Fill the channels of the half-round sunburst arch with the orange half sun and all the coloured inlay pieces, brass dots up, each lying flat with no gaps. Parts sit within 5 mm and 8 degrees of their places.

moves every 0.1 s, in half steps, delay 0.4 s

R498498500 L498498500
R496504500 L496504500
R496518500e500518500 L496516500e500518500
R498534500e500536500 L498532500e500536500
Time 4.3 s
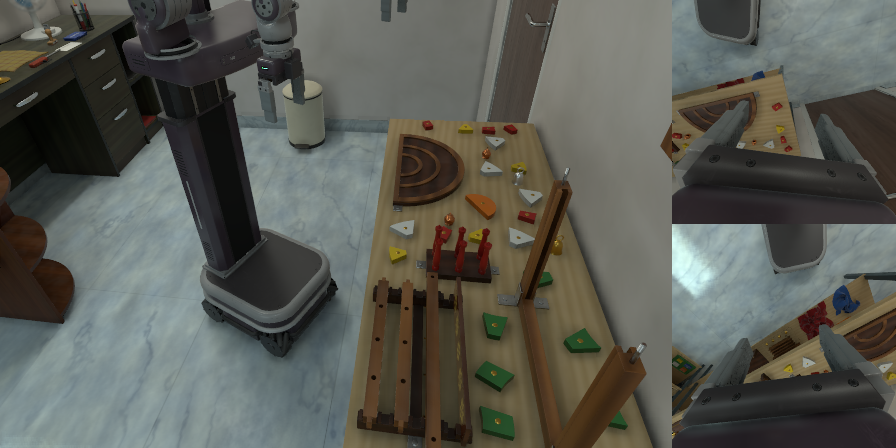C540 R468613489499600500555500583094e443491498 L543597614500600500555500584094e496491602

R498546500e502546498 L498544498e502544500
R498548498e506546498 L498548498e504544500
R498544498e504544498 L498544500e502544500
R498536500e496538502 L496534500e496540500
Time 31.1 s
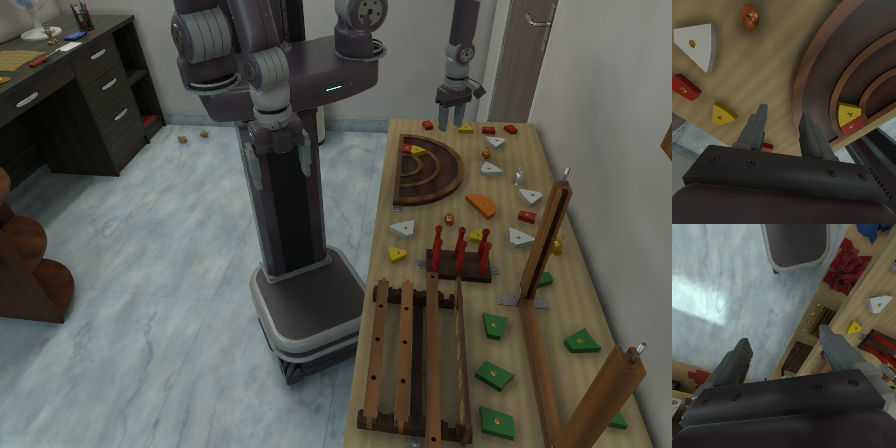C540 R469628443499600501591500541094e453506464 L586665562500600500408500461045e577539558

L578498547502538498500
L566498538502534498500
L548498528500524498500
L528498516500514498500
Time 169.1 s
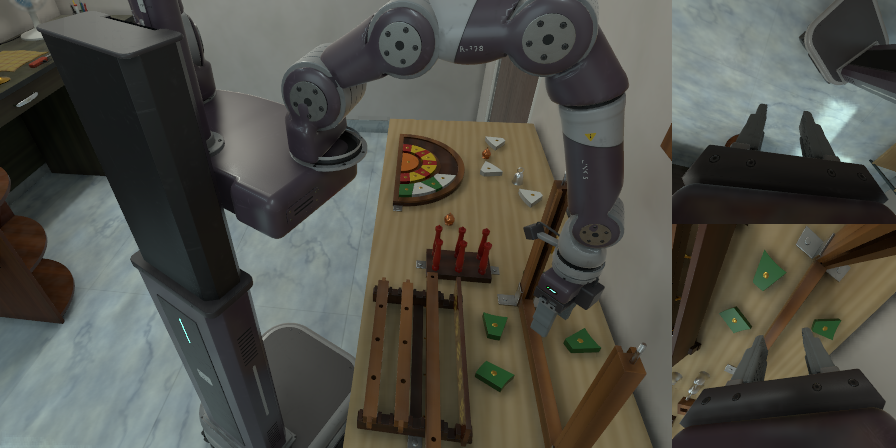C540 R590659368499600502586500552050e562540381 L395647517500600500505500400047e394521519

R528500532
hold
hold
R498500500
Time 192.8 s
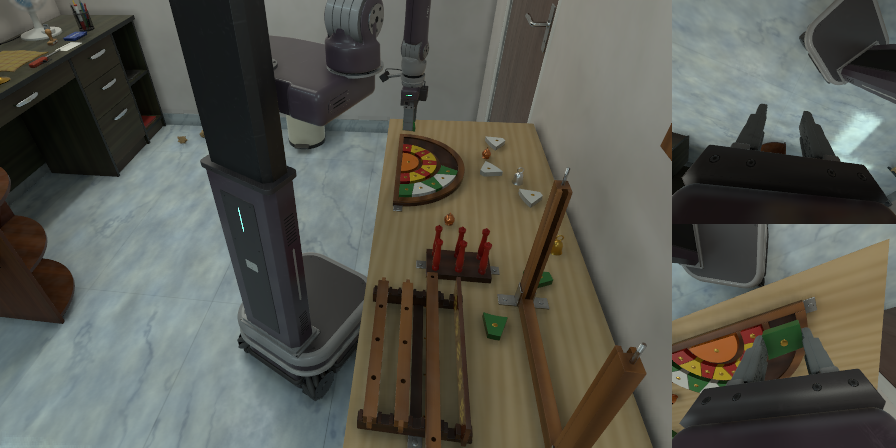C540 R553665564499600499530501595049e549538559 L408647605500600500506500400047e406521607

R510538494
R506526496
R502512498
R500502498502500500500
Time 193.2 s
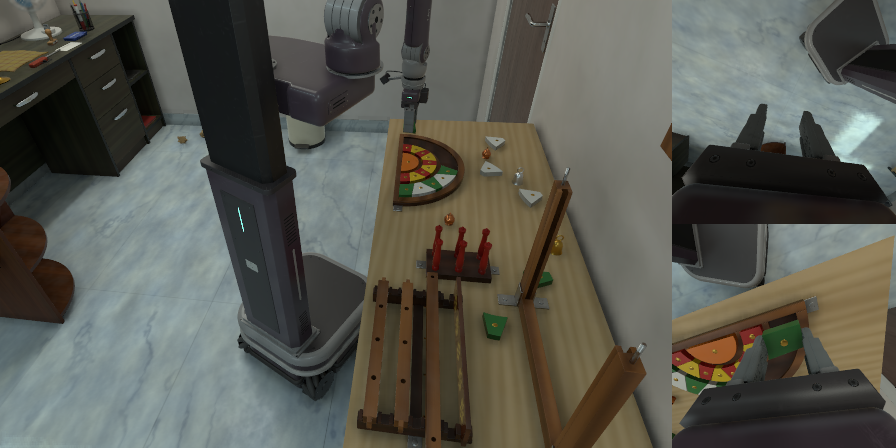C540 R553668563499600499530501595049e550540559 L408647604500600500506500400047e406521607

hold
hold
R498506498500504500500
R496514496
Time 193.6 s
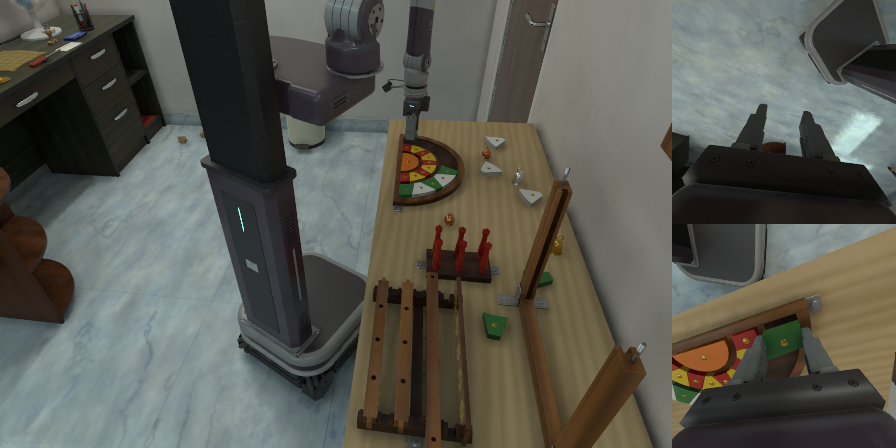C540 R555673563499600499531501595049e552546560 L408647604500600500506500400047e406521607

R498516498
R500514498
R498510498
R496508498
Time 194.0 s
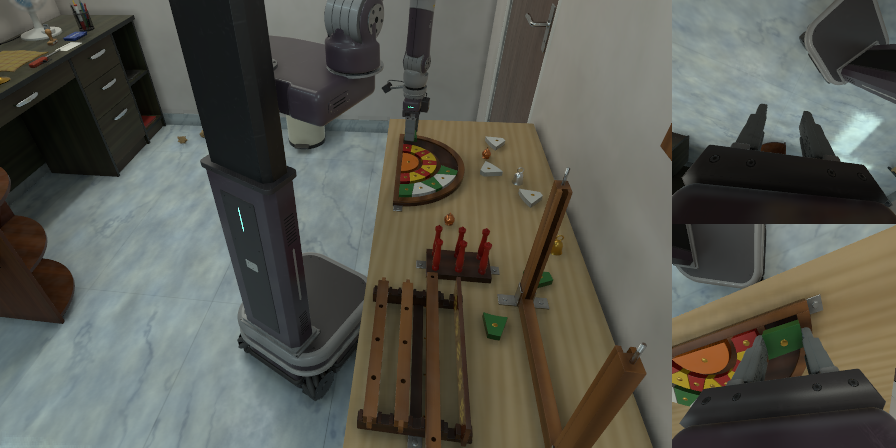C540 R554674563499600499532501595049e552547560 L408647604500600500506500400047e406521607

R498506498
R498504498500498500500
R498502498
hold
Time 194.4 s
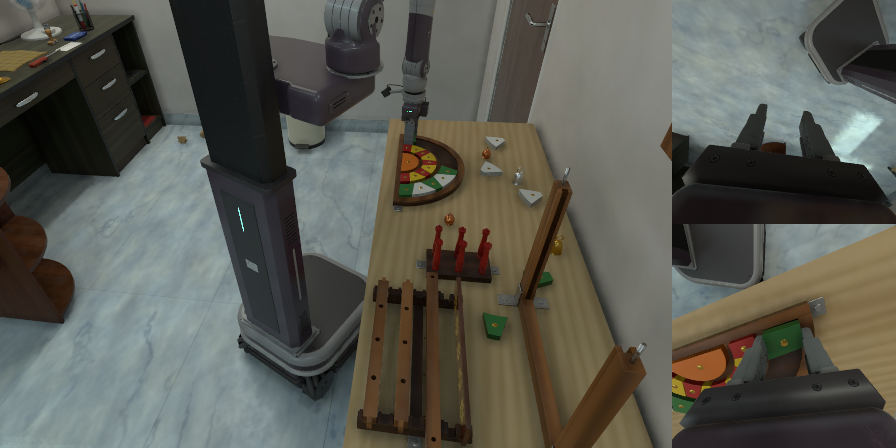C540 R554677563499600499533501595049e552550560 L408647604500600500506500400047e406521607

hold
R498500498502500500510
hold
hold
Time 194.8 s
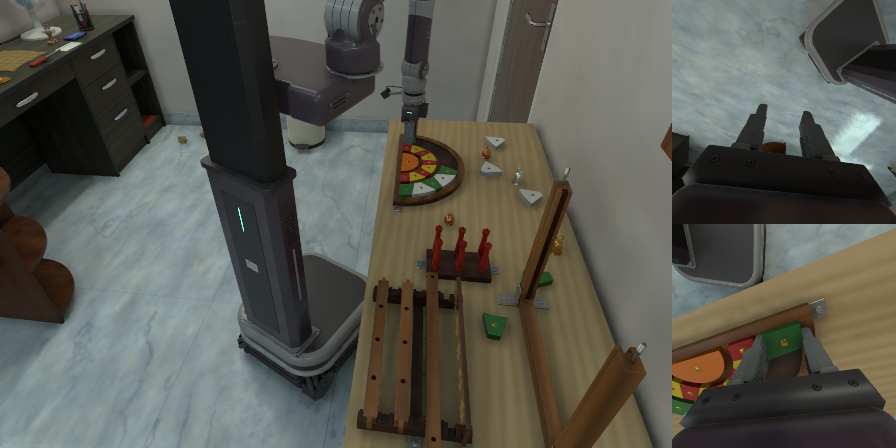C540 R554678563500600499532501595049e552551561 L408647604500600500506500400047e406521607

R498496494
R498492494
R498490494498502502492
R498488494
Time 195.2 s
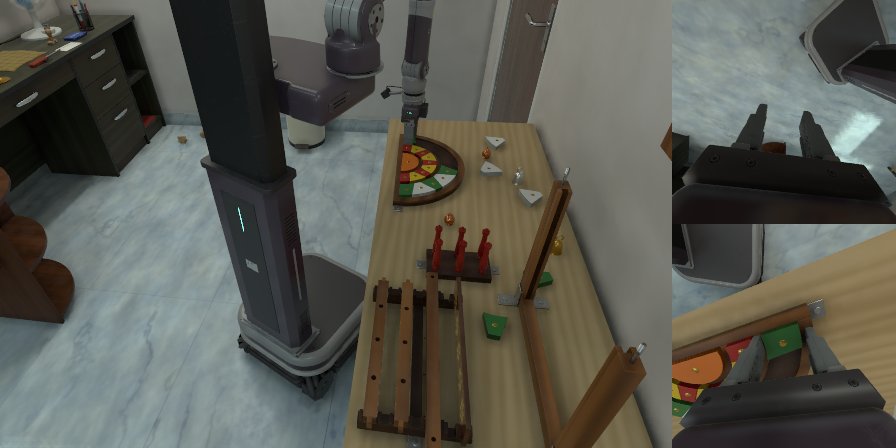C540 R554678564500600500531500595059e552551561 L408647604500600500506500400047e406521607

R500478498500500500500
R502468498
R512458498500504500500
R526452496500512500500
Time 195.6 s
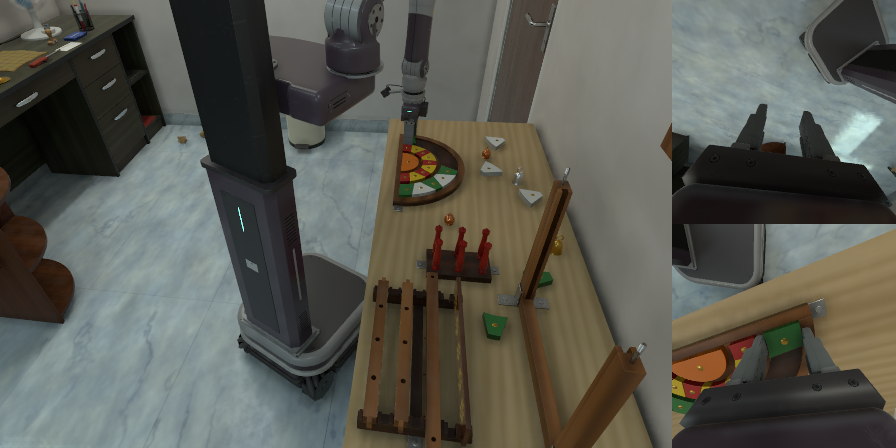C540 R553676563499600499532501595051e552549561 L408647604500600500506500400047e406521607

R554462494500524500500e522468464 Le500500502
R578476495500534500500
R594488495500540500500
R600496493500542500500
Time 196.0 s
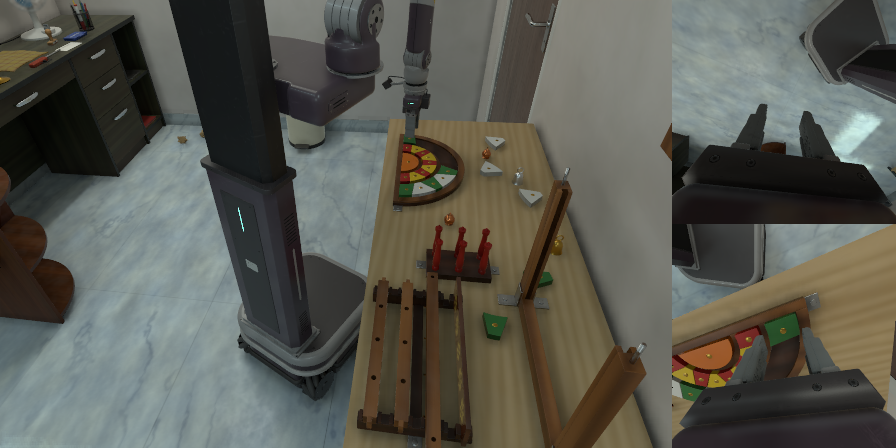C540 R555669563500600500534500594051e552544559 L408647604500600500506500400047e406521607

R598500491500540500500
R598498491500540500500
R598498493500540498500
R596498493500540498500
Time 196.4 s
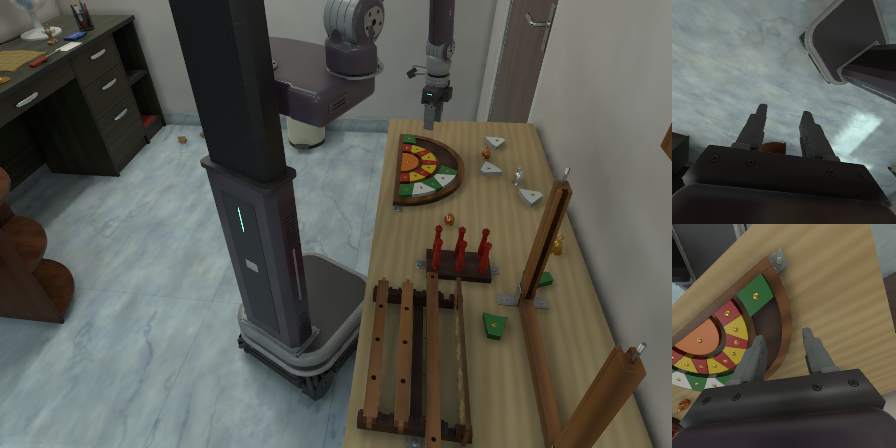C540 R572665562499600500557501582051e559539551 L408647604500600500506500400047e406521607

R596498493500540498500
R598498495500540498500
R594500495500538498500
R586500495500536498500
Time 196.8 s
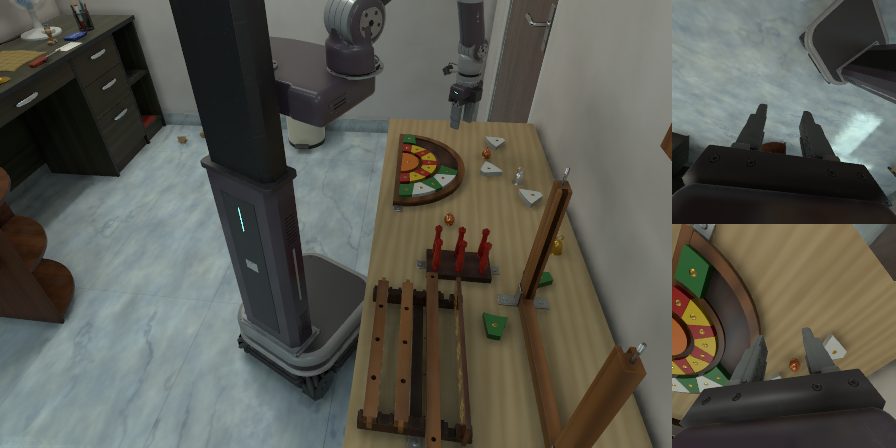C540 R594665561499600500579501561051e569544544 L408647604500600500506500400047e406521607

R566498494500528498500
R544498494500518498500
R522498498500510498500
hold
